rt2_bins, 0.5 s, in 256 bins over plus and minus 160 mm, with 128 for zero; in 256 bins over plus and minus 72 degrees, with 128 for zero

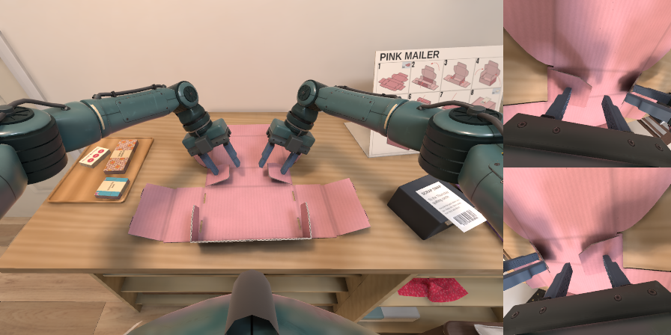R 575 -59 44, -19 40 -89, 2 -91 -41, 57. L 572 71 46, -17 -43 -89, 4 -90 43, 57. Base. Head 0 45. Camera 112 0 498, 71 0 -70, 0 -100 0

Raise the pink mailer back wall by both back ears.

0 132 90 137 93 127 129 214 129 166 136 164 129 128 213 128 128 128 128 128
